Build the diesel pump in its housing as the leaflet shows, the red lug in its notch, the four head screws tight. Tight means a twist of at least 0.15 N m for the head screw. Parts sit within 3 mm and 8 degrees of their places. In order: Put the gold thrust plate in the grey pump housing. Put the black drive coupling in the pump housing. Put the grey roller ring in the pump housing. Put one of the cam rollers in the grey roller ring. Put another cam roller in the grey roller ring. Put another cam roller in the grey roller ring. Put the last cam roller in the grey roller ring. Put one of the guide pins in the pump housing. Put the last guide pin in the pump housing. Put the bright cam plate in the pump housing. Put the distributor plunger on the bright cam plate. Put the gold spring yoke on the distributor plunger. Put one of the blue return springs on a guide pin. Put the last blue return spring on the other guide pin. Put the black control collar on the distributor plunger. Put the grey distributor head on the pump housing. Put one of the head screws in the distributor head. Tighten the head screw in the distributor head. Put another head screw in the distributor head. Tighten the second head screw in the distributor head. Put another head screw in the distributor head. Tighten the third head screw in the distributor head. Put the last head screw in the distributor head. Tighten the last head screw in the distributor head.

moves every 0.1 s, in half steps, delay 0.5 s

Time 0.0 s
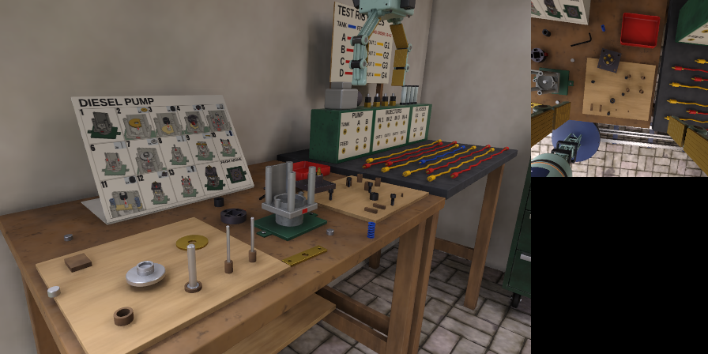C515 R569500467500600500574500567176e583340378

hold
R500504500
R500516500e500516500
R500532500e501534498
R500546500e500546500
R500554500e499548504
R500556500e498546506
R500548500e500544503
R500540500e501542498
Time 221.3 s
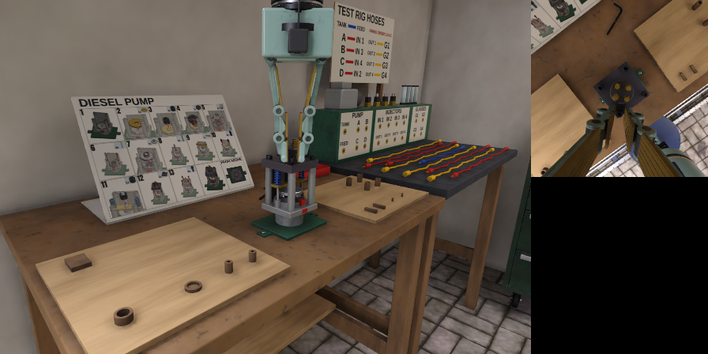C515 R511530409500600500600500498019e560357347

hold
hold
R492500501
R486500499
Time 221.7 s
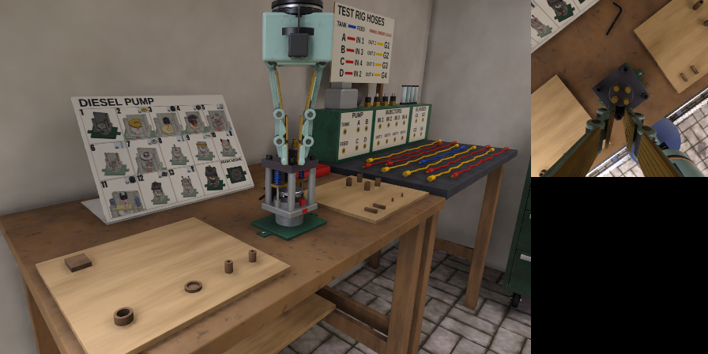C515 R511532410500600500600500498019e559358349

R486500482
R494500464
R511500468
R523500489
R522500518
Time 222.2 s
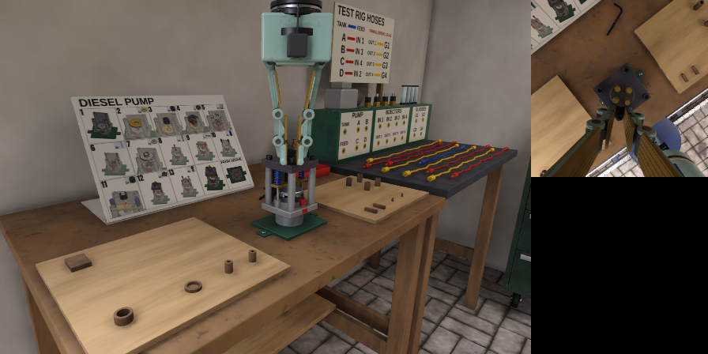C515 R510532410500600500600500498019e558358349

R509500536
R494500533
R478500514
R480500483
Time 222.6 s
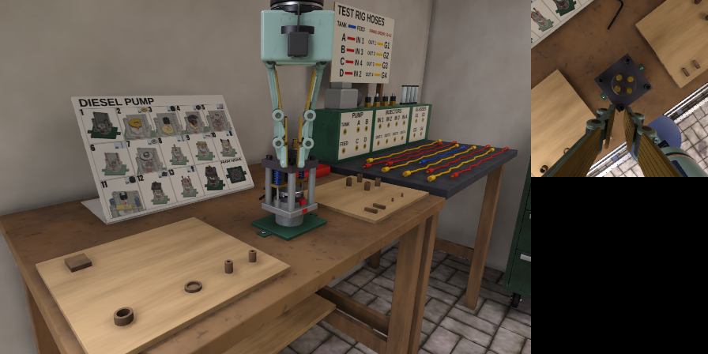C515 R511532405500600501600500498019e559357346

R492500463
R509500467
R524500488
R523500516
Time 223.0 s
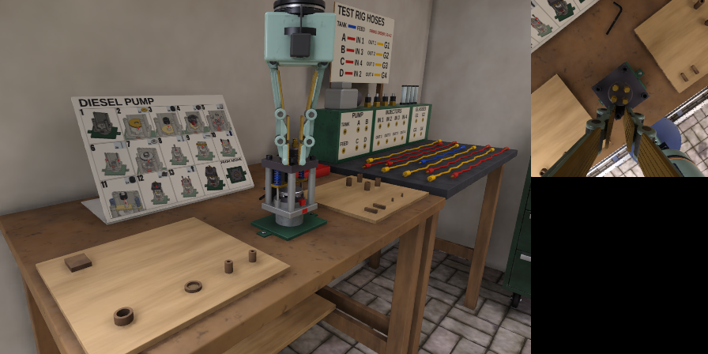C515 R511532410499600500600501498019e559358349

R510500537
R493500534
R478500514
R480500483
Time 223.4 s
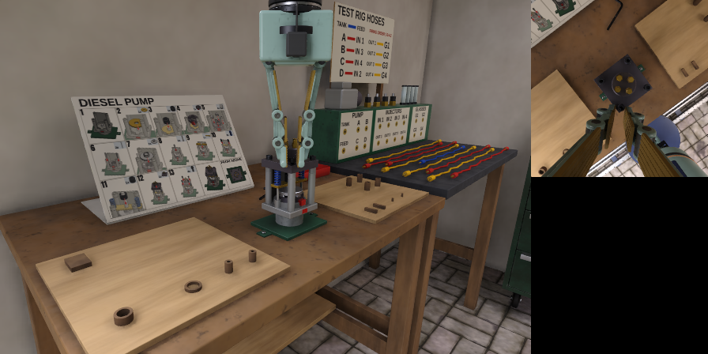C515 R511532405501600501600499498019e559357346

R492500463
R509500467
R524500490
R523500516
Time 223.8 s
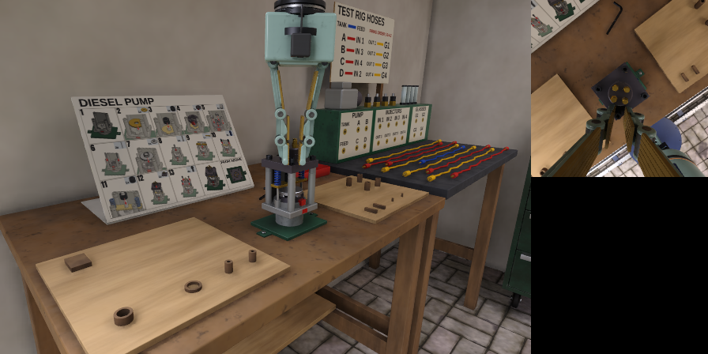C515 R511532410499600499600501498019e559358349

R510500537
R493500534
R478500514
R478500482
